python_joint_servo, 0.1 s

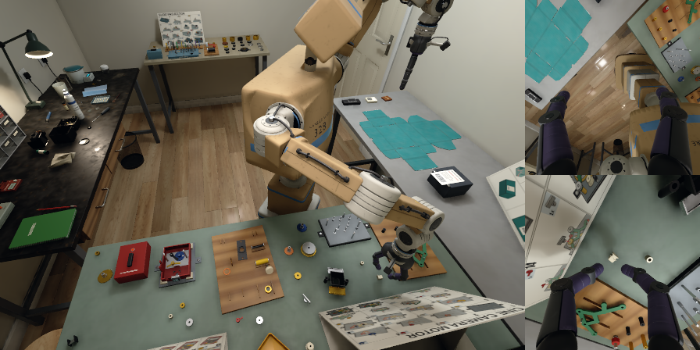R joints 91 19 -126 71 -56 11 -17, 455 -258 56, 0 0 -100, -95 32 -1, 26, tips 0 -22 146, 0 21 147. L joints 165 28 -129 106 -84 61 -122, 298 282 478, 0 0 -100, 0 -100 0, 126, tips 0 75 146, 0 -74 147. Torso joints 588. Base. Camera 272 -770 888, -34 61 -71, 88 48 -1
right.servo_j([1.583, 0.335, -2.200, 1.234, -0.971, 0.191, -0.290])
right.gripper.move(0.026)
right.move_thumb(0.000, -0.022, 0.146)
right.move_index(0.000, 0.021, 0.147)
left.servo_j([2.883, 0.492, -2.245, 1.850, -1.467, 1.056, -2.136])
left.gripper.move(0.126)
left.move_thumb(0.000, 0.075, 0.146)
left.move_index(0.000, -0.074, 0.147)
torso.move(0.588)
base.move(0.000, 0.000, 0.000)

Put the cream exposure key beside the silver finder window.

right.servo_j([1.583, 0.332, -2.211, 1.233, -0.959, 0.197, -0.639])
left.servo_j([2.882, 0.493, -2.244, 1.851, -1.467, 1.055, -2.134])
